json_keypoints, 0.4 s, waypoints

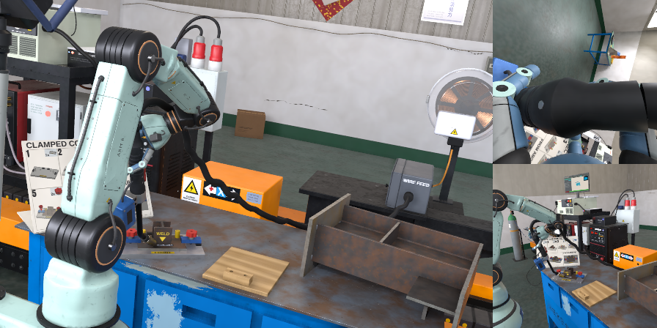R 292 151 1268, -48 72 -50, 20 64 74, 56, tips 0 -67 147, 19 11 133, -17 10 133. Base. Camera -810 -604 1624, 91 32 -26, 36 -92 13
{"arm": {"points": [349.0, 64.0, 1327.8, 284.2, 126.3, 1239.6, 299.8, 175.4, 1295.8], "thumb": [0.0, -66.7, 146.5], "index": [18.8, 10.9, 132.7], "middle": [-17.3, 9.8, 132.7]}, "base": [0.0, 0.0, 0.000]}

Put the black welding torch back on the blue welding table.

{"arm": {"points": [349.9, 65.3, 1327.2, 285.5, 129.5, 1241.6, 299.4, 174.2, 1292.8], "thumb": [0.0, -71.7, 146.4], "index": [12.3, 6.6, 132.7], "middle": [-10.0, 6.2, 132.7]}}
